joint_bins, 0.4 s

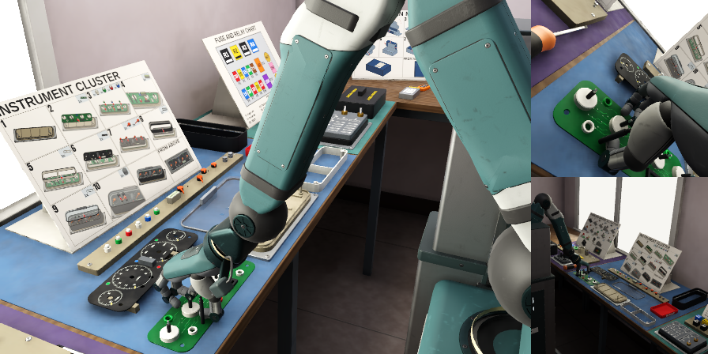R joints 94 24 136 -18 -3, 42 -447 -2, -3 -2 -100, -3 -100 2, 23, tips 17 20 106, 17 73 108, 6 44 74. Torso joints 506. Base. Camera 523 -89 514, -82 -38 -43, -42 91 -1

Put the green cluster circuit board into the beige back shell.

128 128 128 128 128 40 128 132 128 128 123 128 128 128 128 128 128 128 128
